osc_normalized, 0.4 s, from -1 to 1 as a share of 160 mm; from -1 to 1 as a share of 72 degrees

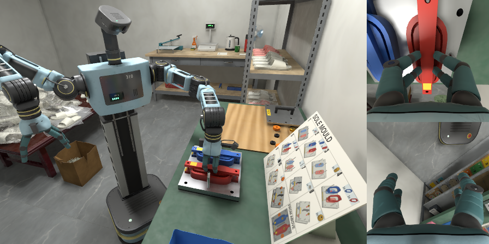R 303 -361 197, 0 0 -100, 0 100 0, 112, tips 19 -66 131, 19 66 131, -19 66 131, -19 -66 131. L 609 148 76, 0 0 -100, 64 -77 0, 19, tips 19 17 130, 19 -19 131, -19 -19 130, -19 17 131. Base. Camera 1052 -256 603, -74 47 -48, 55 83 -3

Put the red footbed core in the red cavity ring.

[0.000, 0.000, 0.000, 0.000, 0.000, 0.000, -1.00, 0.000, 0.000, 0.000, 0.000, 0.000, 0.000, 0.000, 0.000, 0.000, 0.000, 0.000, 0.000, -0.003, 0.000, -0.034, 0.000, 0.000, 0.000, 0.92, 0.000, 0.000, 0.000, 0.000, 0.000, 0.000, 0.000, 0.000, 0.000, 0.000, 0.000, 0.000, 0.000, 0.000, 0.000]
